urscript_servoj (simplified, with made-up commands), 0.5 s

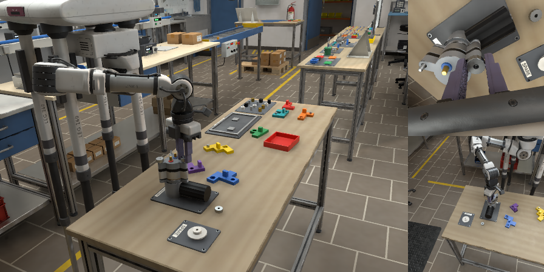R joints 76 104 -90 126 102 -83 145, 619 -83 148, -1 -1 -100, 99 -11 -1, 25. Torso joints 664. Base. Camera 1315 -788 628, -60 70 -39, 76 64 -4
servoj([1.3183, 1.8186, -1.5646, 2.1905, 1.7775, -1.4457, 2.5383])
rq_move(197)
set_torso([0.664])
set_base([0.000, 0.000, 0.0000])

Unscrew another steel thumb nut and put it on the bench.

servoj([1.3192, 1.7727, -1.5454, 2.1929, 1.7495, -1.4842, 2.0109])
rq_move(209)
set_torso([0.666])
